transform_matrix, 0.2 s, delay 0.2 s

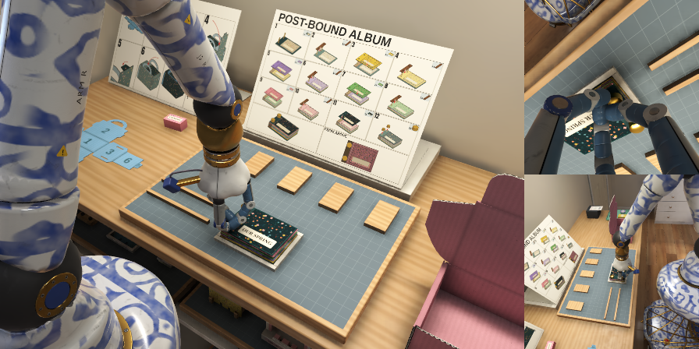R 407 12 68, 1 0 -100, 92 39 1, 6, tips 0 -10 145, -8 4 136, -11 -9 141. Base. Camera -47 -367 658, 65 43 -63, 55 -83 0
matrix: -0.390 0.921 0.007 0.407 0.921 0.390 -0.004 0.012 -0.006 0.005 -1.000 0.068; gripper: 0.006; thumb: 0.000 -0.010 0.145; index: -0.008 0.004 0.136; middle: -0.011 -0.009 0.141
base: 0.000 0.000 0.000

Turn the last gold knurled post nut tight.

matrix: -0.817 0.577 0.012 0.412 0.577 0.817 0.002 0.013 -0.009 0.009 -1.000 0.069; gripper: 0.038; thumb: 0.000 -0.024 0.147; index: 0.030 0.015 0.149; middle: -0.021 0.013 0.147
